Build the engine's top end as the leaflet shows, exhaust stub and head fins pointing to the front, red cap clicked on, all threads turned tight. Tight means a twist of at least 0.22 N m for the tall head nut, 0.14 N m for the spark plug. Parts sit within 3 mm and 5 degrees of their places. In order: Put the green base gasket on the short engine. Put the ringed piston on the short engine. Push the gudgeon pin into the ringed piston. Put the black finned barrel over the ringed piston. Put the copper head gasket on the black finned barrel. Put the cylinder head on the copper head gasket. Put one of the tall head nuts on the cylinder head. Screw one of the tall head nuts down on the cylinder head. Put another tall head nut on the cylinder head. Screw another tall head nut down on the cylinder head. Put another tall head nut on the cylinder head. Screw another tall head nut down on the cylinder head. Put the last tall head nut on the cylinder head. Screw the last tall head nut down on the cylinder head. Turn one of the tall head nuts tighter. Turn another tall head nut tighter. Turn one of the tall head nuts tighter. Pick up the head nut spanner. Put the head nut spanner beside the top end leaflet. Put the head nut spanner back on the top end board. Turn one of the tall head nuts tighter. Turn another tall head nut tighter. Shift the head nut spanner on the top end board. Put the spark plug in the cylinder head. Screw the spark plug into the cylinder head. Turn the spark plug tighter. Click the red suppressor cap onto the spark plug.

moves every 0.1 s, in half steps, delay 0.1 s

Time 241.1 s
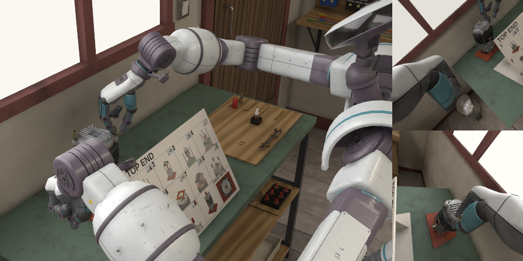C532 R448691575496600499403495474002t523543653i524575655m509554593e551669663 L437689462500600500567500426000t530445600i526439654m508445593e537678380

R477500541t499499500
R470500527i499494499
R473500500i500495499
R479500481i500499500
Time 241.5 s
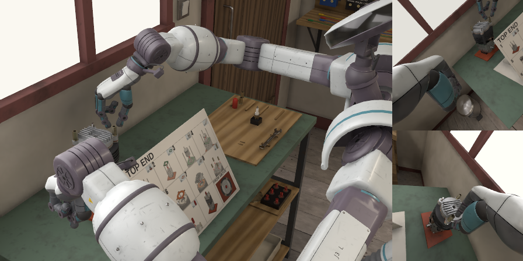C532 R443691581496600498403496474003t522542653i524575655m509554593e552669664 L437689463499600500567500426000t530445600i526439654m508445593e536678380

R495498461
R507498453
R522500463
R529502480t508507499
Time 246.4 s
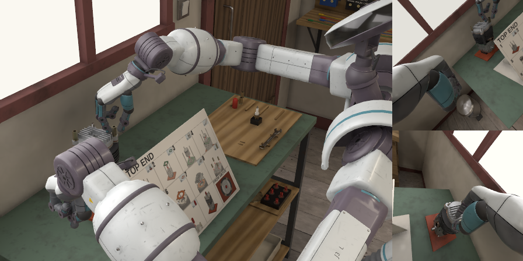C532 R446691573496600499403496474003t522541653i524574655m509554593e549669661 L437689463499600500567500426000t530445600i526439654m508445593e537678380

Rt498500500
hold
hold
R500470500t500498500i500502500
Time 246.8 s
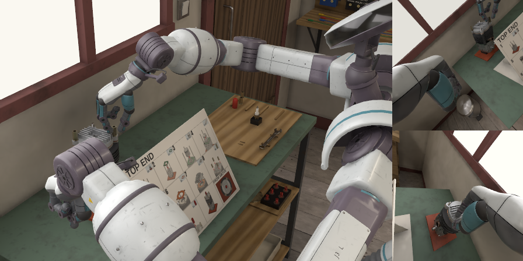C532 R446691573496600499403496474002t522542653i524574655m509554593e550669661 L437689463500600500567500426000t530445600i526439654m508445593e536678380

R503442503t500495500i499505500
R515428522500502500500t500494500i499506500
R532444545501504499500e527470530
R545476570500508500500e552486550
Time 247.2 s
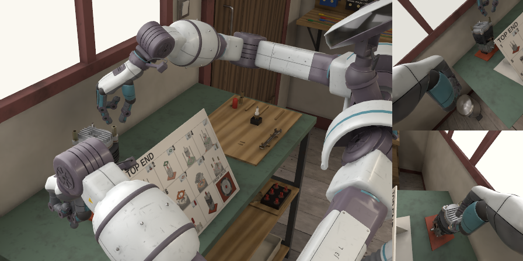C532 R447682575496600499403496475008t521538653i523578655m509554593e549665662 L437689463500600500567500426000t530445600i526439654m508445593e536678380

R554512583500510500500e571506561
R559536590499510499500e581520565
R559536590499510499500e585518561
R559534587501510499500
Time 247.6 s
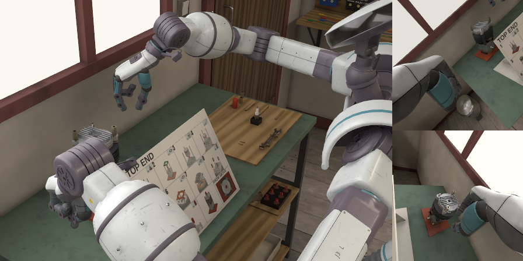C532 R458681591495600499402495481011t521536653i523580655m509554593e563665674 L437689463499600500567500426000t530445600i526439654m508445593e537678380

R559530587501510499500
R560534589500510497500
R560534589499510499500e599508546
R557536589501510499500e596502540
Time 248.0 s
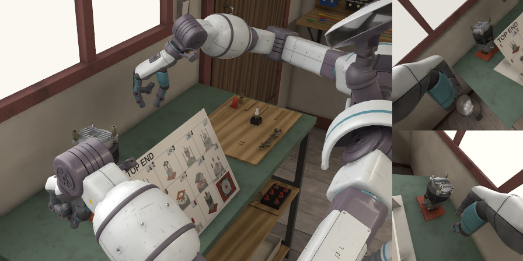C532 R470688609495600499401495488011t521536653i523580655m509554593e582669685 L437689463499600500567500426000t530445600i526439654m508445593e537677380

R557534589501510499500e597500536
R559534587500510497500e602502533
R559532587500510500500e601498526
R559534587500510500500e603494523
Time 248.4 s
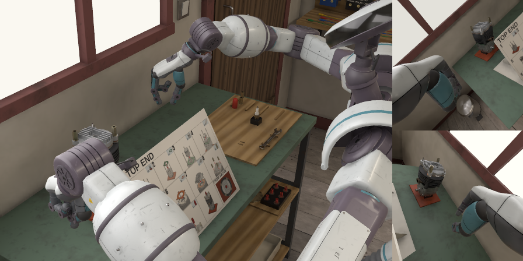C532 R482696628496600500400496496011t521536653i523580655m509554593e603669693 L437689463499600500567500426000t530445600i526439654m508445593e537678380

R560534589500510500500e603490517
R560534589499510499500e601486513
R557534589499510499500
R557536589501510499500
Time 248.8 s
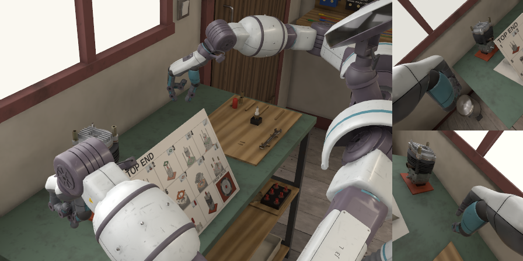C532 R495703647495600500400495503011t521536653i523580655m509554593e625667697 L437689463499600500567500426000t530445600i526439654m508445593e537677380

R557532589501510499500
R560532589500510500500
R560534589500510500500
R560534589500510500500
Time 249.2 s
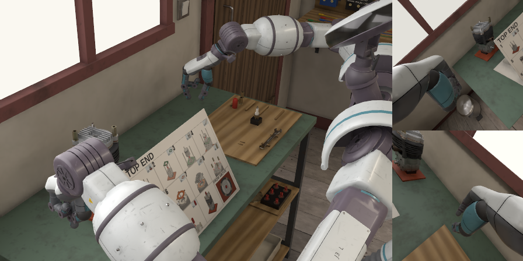C532 R507710666496600500401496510011t521536653i523580655m509554593e644663697 L437689463499600500567500426000t530445600i526439654m508445593e537678380

R559534587500510500500
R559534587500510500500
R559534587500510500500
R557534589500510500500
